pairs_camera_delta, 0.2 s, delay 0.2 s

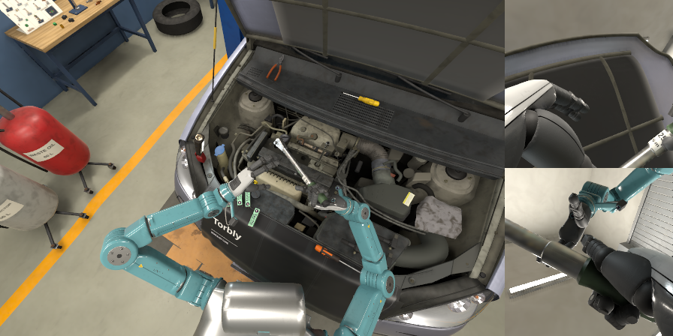R 192 36 714, -33 -79 -52, -90 43 -8, 0, tips 66 96 78, 21 34 72, 5 33 59. L 60 22 769, 90 -17 40, -17 71 68, 96, tips 15 12 123, 21 -106 124, 4 -106 125. Base. Camera 2006, -7 -48 -88

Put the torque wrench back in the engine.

R: position x=+0 y=-1 z=-2 rotation rx=+0.9 ry=-0.4 rz=+0.1 thumb thumb_x=-2 thumb_y=+0 thumb_z=+1 index index_x=+0 index_y=+0 index_z=-8 middle middle_x=+0 middle_y=+5 middle_z=-4 | L: position x=+7 y=+0 z=+2 rotation rx=+0.1 ry=+0.1 rz=-0.1 thumb thumb_x=+0 thumb_y=+0 thumb_z=+0 index index_x=+0 index_y=+1 index_z=+0 middle middle_x=+0 middle_y=+0 middle_z=+0 | base forward=+0 left=+0 turn_left=+0.0
